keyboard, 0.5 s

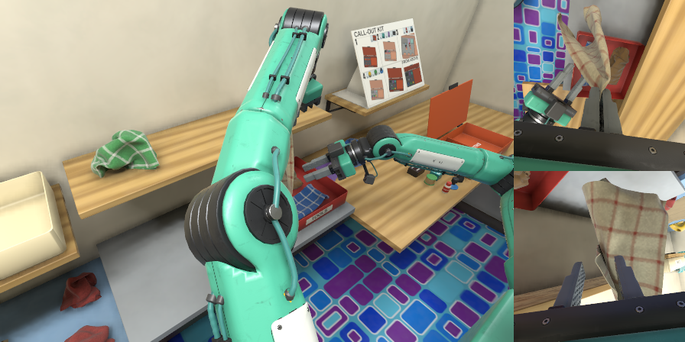R 141 494 632, -86 50 5, -6 0 -100, 38. L 76 315 599, -2 97 25, -61 -21 77, 2. Base. Camera 1605, 0 61 79, 100 1 0

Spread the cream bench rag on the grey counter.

R> a10 f6 w2
